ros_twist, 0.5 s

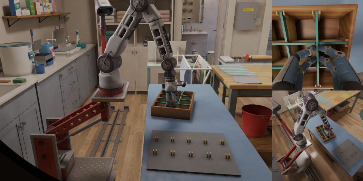R 651 -142 56, 10 -3 -99, -22 -98 0, 2, tips 18 -9 147, 18 9 147, -18 9 147, -18 -9 147. Base. Camera 537 -1489 620, -8 94 -33, 100 7 -2

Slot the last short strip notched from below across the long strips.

twist: {linear: {x: -0.004, y: 0.003, z: 0.066}, angular: {x: 0.00, y: 0.00, z: 0.00}}
gripper: {position: 0.010}
thumb: {thumb_x: 0.000, thumb_y: -0.007, thumb_z: 0.000}
index: {index_x: 0.000, index_y: 0.007, index_z: 0.000}
middle: {middle_x: 0.000, middle_y: 0.007, middle_z: 0.000}
ring: {ring_x: 0.000, ring_y: -0.006, ring_z: 0.000}
cmd_vel: {linear: {x: 0.000, y: 0.000}, angular: {z: 0.000}}
